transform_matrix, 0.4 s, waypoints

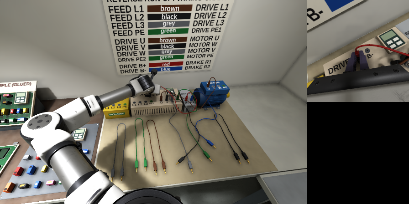R 876 -61 104, 68 -19 -71, -28 -96 -1, 11. Base. Head -6 43. Camera 252 -8 608, 72 -7 -69, -10 -100 0
matrix: 0.682 -0.279 0.676 0.876 -0.205 -0.960 -0.189 -0.061 0.702 -0.010 -0.712 0.104; gripper: 0.011
base: 0.000 0.000 0.000
head: -0.099 0.759

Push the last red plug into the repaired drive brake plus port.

matrix: 0.681 -0.279 0.677 0.876 -0.206 -0.960 -0.189 -0.061 0.703 -0.010 -0.711 0.105; gripper: 0.026
